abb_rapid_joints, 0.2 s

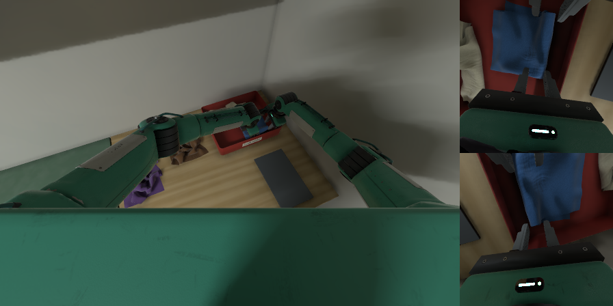R joints 45 22 -53 59 49 -65 -87, 727 -205 66, 22 15 -96, 89 37 26, 30. L joints 59 -5 -92 47 52 -55 -5, 687 -105 64, 32 -10 -94, -89 -38 -26, 30. Torso joints 820. Base. Head 0 60. Camera 124 -2 814, 50 0 -87, 0 -100 0
T_ROB_R: MoveAbsJ [45.0,21.9,-53.2,58.7,49.1,-65.5,-87.0], vmax, fine, tool0;
T_ROB_R: g_MoveTo 30.4;
T_ROB_L: MoveAbsJ [59.4,-4.9,-92.3,46.7,51.8,-55.2,-5.3], vmax, fine, tool0;
T_ROB_L: g_MoveTo 30.4;
Set_torso [820.2];
Set_base [0.0,0.0,0.0];
Set_head [-0.1,59.9];

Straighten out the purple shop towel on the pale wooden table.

T_ROB_R: MoveAbsJ [45.0,22.5,-53.1,60.0,49.2,-66.2,-86.5], vmax, fine, tool0;
T_ROB_L: MoveAbsJ [59.7,-4.5,-92.3,48.1,51.5,-56.0,-4.5], vmax, fine, tool0;
Set_base [-0.2,0.1,0.0];
Set_head [0.0,60.0];
